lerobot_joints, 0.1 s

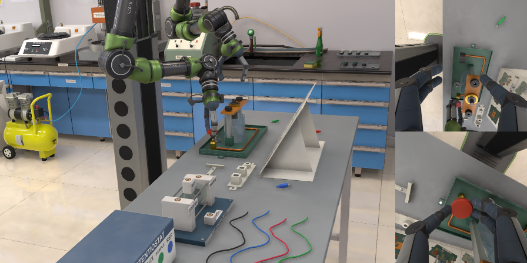R joints -50 -25 111 -38 -100 -73, 255 -119 85, 0 -1 -100, -51 86 -1, 33, tips 0 -25 145, 12 25 146, -12 25 147. L joints -40 -37 142 -25 -76 -139, 254 128 228, -4 0 -100, 100 1 -4, 70, tips 0 44 145, 12 -43 147, -12 -43 146. Torso joints 735. Base. Camera 860 -1694 651, -37 87 -32, 93 37 -5
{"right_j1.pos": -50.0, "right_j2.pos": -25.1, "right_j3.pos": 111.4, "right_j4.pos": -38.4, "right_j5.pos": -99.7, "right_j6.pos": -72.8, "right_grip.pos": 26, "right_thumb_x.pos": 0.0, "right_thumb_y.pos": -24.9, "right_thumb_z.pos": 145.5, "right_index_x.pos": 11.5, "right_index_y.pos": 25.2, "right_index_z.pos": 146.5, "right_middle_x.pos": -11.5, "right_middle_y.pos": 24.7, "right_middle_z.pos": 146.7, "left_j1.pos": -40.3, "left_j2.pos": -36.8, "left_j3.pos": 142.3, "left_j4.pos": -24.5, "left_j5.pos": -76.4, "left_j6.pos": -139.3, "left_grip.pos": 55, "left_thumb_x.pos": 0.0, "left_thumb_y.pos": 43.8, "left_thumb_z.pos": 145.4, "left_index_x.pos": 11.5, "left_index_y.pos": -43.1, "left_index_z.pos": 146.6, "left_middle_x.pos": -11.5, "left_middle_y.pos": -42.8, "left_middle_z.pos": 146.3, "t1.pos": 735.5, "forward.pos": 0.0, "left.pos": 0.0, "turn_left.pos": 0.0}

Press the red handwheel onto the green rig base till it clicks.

{"right_j1.pos": -49.5, "right_j2.pos": -25.2, "right_j3.pos": 110.6, "right_j4.pos": -37.9, "right_j5.pos": -98.1, "right_j6.pos": -72.3, "right_grip.pos": 14, "right_thumb_x.pos": 0.0, "right_thumb_y.pos": -19.6, "right_thumb_z.pos": 144.2, "right_index_x.pos": 11.5, "right_index_y.pos": 20.7, "right_index_z.pos": 145.4, "right_middle_x.pos": -11.5, "right_middle_y.pos": 19.9, "right_middle_z.pos": 145.7, "left_j1.pos": -40.3, "left_j2.pos": -36.8, "left_j3.pos": 142.3, "left_j4.pos": -24.5, "left_j5.pos": -76.4, "left_j6.pos": -139.3, "left_grip.pos": 55, "left_thumb_x.pos": 0.0, "left_thumb_y.pos": 43.9, "left_thumb_z.pos": 144.7, "left_index_x.pos": 11.5, "left_index_y.pos": -43.2, "left_index_z.pos": 146.2, "left_middle_x.pos": -11.5, "left_middle_y.pos": -43.1, "left_middle_z.pos": 146.3, "t1.pos": 735.5, "forward.pos": 0.0, "left.pos": -0.1, "turn_left.pos": 0.0}
